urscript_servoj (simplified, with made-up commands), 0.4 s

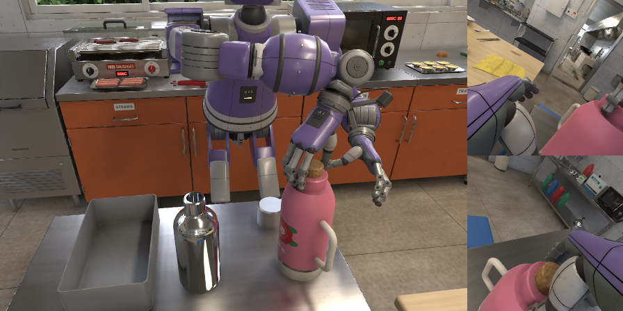R joints 124 -3 -96 79 72 -112 133, 521 52 250, 0 0 -100, 55 -84 0, 59, tips 15 10 125, 21 85 126, 4 84 126, -13 76 122. L joints 12 36 -1 135 30 -43 79, 463 158 184, 42 -78 -47, -88 -47 0, 96, tips 15 30 112, 21 -123 112, 4 -124 113, -12 -125 110. Torso joints 411. Base. Camera 1068 -177 633, -86 11 -50, 13 99 0
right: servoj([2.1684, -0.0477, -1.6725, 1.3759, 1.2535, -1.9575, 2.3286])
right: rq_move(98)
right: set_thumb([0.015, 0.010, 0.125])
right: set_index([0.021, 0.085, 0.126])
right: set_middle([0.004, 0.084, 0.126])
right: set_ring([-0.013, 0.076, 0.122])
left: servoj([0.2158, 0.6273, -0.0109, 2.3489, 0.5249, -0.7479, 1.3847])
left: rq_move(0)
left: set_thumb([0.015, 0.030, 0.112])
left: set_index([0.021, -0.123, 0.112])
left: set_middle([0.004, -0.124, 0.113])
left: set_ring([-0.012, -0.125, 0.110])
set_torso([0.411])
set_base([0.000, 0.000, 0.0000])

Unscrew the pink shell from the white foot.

right: servoj([2.2505, 0.1714, -1.7458, 1.7290, 1.1198, -1.5816, 1.8661])
right: rq_move(143)
right: set_thumb([0.016, 0.033, 0.121])
right: set_index([0.021, 0.069, 0.124])
right: set_middle([0.004, 0.074, 0.124])
left: servoj([0.2207, 0.6285, -0.0096, 2.3519, 0.5262, -0.7534, 1.3871])
left: set_index([0.021, -0.124, 0.112])
left: set_middle([0.003, -0.124, 0.114])
left: set_ring([-0.013, -0.126, 0.110])
set_torso([0.409])
